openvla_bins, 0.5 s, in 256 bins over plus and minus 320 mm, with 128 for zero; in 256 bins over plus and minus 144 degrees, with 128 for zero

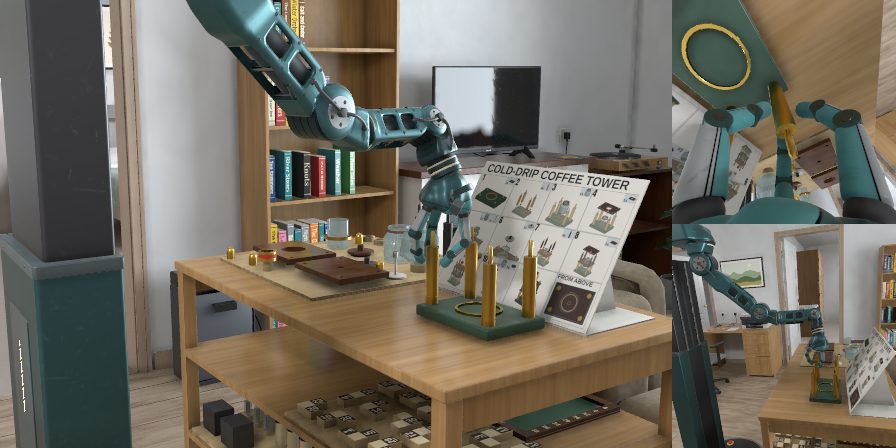R 181 59 1556, -19 95 26, -88 -28 38, 34, tips 0 -26 153, 22 13 152, -22 12 152. Base. Camera 1273, -1 -98 -18

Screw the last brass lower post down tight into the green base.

128 128 128 128 100 123 38 128 131 128 126 127 128 131 127 128 128 128 128
